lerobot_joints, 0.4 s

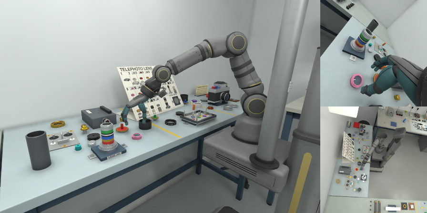R joints -30 20 29 100 -14 26 4, 330 432 68, 0 0 -100, 49 87 0, 55, tips 12 5 105, 20 73 105, 5 73 105. Torso joints 462. Base. Camera -228 772 314, 74 -62 -27, -64 -77 2
{"j1.pos": -30.5, "j2.pos": 20.1, "j3.pos": 29.2, "j4.pos": 99.9, "j5.pos": -13.6, "j6.pos": 25.8, "j7.pos": 4.3, "grip.pos": 68, "thumb_x.pos": 12.4, "thumb_y.pos": 5.2, "thumb_z.pos": 104.7, "index_x.pos": 20.1, "index_y.pos": 72.6, "index_z.pos": 105.3, "middle_x.pos": 5.1, "middle_y.pos": 73.4, "middle_z.pos": 105.4, "t1.pos": 461.6, "forward.pos": 0.0, "left.pos": 0.0, "turn_left.pos": 0.0}

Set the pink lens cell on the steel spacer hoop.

{"j1.pos": -32.0, "j2.pos": 21.1, "j3.pos": 27.4, "j4.pos": 101.9, "j5.pos": -15.5, "j6.pos": 22.9, "j7.pos": 6.5, "grip.pos": 69, "thumb_x.pos": 12.4, "thumb_y.pos": 4.7, "thumb_z.pos": 104.7, "index_x.pos": 20.0, "index_y.pos": 72.8, "index_z.pos": 105.3, "middle_x.pos": 5.0, "middle_y.pos": 73.6, "middle_z.pos": 105.4, "t1.pos": 461.7, "forward.pos": 0.0, "left.pos": 0.1, "turn_left.pos": 0.0}
